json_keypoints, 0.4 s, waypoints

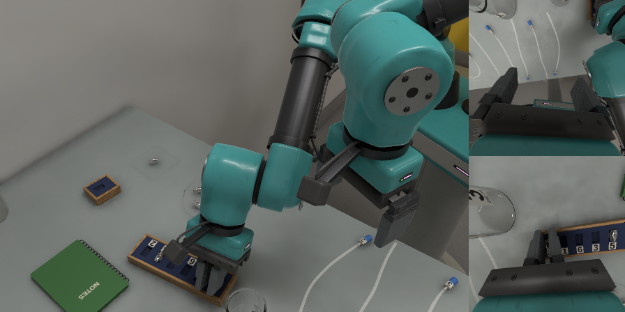R 806 92 44, 36 21 -91, 50 -86 0, 10. L 658 220 260, 0 0 -100, 0 -100 0, 94. Camera 974 453 664, -39 -64 -66, -85 52 -1
{"right": {"points": [763.1, 67.0, 152.7, 798.7, 105.2, 43.6, 814.0, 78.9, 43.6]}, "left": {"points": [657.7, 220.5, 380.1, 657.8, 163.5, 260.1, 657.8, 277.5, 260.1]}}

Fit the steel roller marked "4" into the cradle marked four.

{"right": {"points": [777.6, 75.5, 151.5, 804.0, 101.8, 37.0, 813.9, 84.5, 37.1]}}
